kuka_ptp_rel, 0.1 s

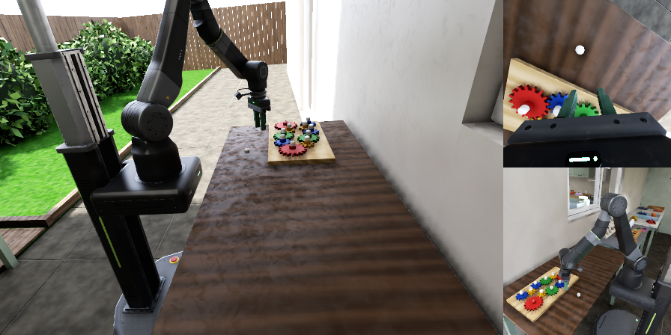R joints -52 40 95 0 45 20, 397 321 99, 0 0 -100, -52 85 0, 38. Torso joints 462. Base. Camera 441 -816 490, -8 89 -46, 100 4 -8

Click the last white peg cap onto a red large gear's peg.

PTP_REL {A1 -0.64, A2 -0.19, A3 3.63, A4 0.18, A5 -3.28, A6 0.24}
